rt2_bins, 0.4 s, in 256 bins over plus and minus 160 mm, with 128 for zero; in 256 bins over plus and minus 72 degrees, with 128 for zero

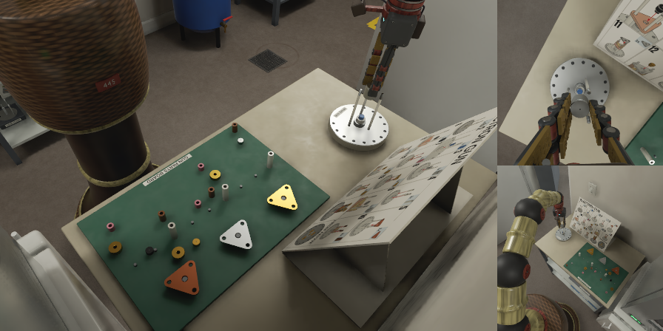R 656 429 152, -1 -1 -100, 56 -83 0, 27. Base. Camera 935 -236 666, -45 44 -78, 68 73 2

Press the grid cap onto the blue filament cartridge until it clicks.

0 128 128 111 128 128 128 252 128 128 128
